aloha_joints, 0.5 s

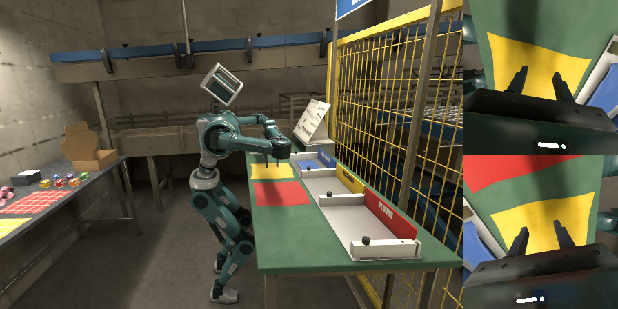R joints 84 29 -86 123 87 -94 6, 329 -61 63, 0 0 -100, -100 4 0, 51. L joints 85 39 -85 126 88 -94 -7, 339 115 64, -1 2 -100, 100 -5 -1, 51. Torso joints 359. Base. Camera 155 -1367 559, -4 95 -30, 100 2 -7
[1.476, 0.684, -1.491, 2.196, 1.529, -1.646, -0.116, 0.46, 1.473, 0.501, -1.498, 2.147, 1.515, -1.640, 0.112, 0.46, 0.359, 0.000, 0.000, 0.000]

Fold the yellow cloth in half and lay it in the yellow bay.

[1.432, 0.688, -1.523, 2.195, 1.463, -1.613, -0.120, 0.46, 1.434, 0.502, -1.533, 2.143, 1.455, -1.613, 0.116, 0.46, 0.359, 0.000, 0.000, 0.000]
